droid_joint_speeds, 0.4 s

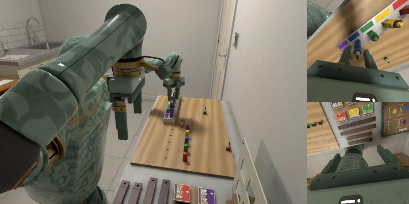R joints 156 40 -87 107 -96 139 -157, 377 -164 341, 0 0 -100, 0 -100 0, 110. L joints 84 87 -48 115 149 -138 32, 424 446 130, 0 0 -100, 76 66 0, 38. Torso joints 169. Base. Camera 512 -562 590, -18 88 -43, 98 19 -1

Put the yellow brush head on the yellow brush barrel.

[0.00, 0.00, 0.00, 0.00, 0.00, 0.00, 0.00, 0.00, 0.20, -0.09, 0.02, -0.07, 0.40, -0.45, 0.37, 0.66, 0.000, 0.000, 0.000, 0.000]
